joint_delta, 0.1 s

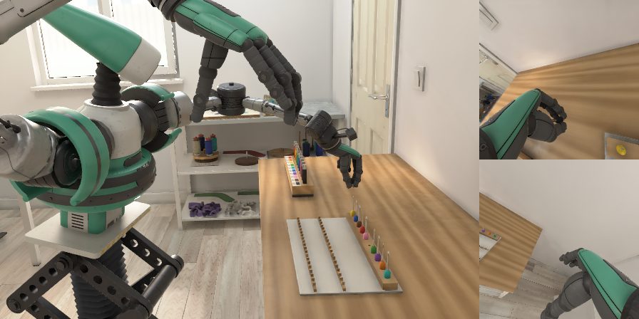R joints 8 121 31 90 114 -79 16, 483 -387 434, 0 0 -100, 100 0 0, 96, tips 15 -12 123, 21 106 124, 4 106 125, -13 107 122, -28 104 102. L joints 107 58 -105 91 56 -73 93, 623 360 83, 7 -6 -100, -65 -76 0, 3, tips 15 -37 124, 24 -55 126, 6 -55 125, -10 -42 60, -21 -40 55. Torso joints 202. Base. Camera 603 -880 522, -24 93 -28, 97 24 -5

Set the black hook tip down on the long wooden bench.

R502500500501500499501500 L464539506532458579567497t501495499i499503499m500502500r500500500l500500500 B500500500
